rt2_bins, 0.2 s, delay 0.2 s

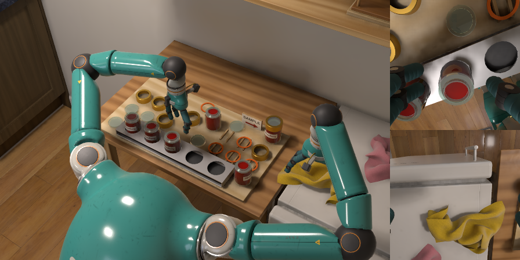R 375 -344 236, 0 0 -100, 0 100 0, 126, tips 0 -75 146, 12 74 147, -12 74 147. L 427 152 138, 0 -1 -100, -43 -90 1, 65, tips 0 42 145, 12 -40 146, -12 -41 146. Base. Camera -513 -597 1383, 55 40 -73, 56 -83 -4

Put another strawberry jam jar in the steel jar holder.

0 128 128 128 128 128 128 0 128 128 128 128 128 128 128 128 128 160 118 126 128 128 128 122 128 128 128 128 128 128 128 128 128 128 128 128
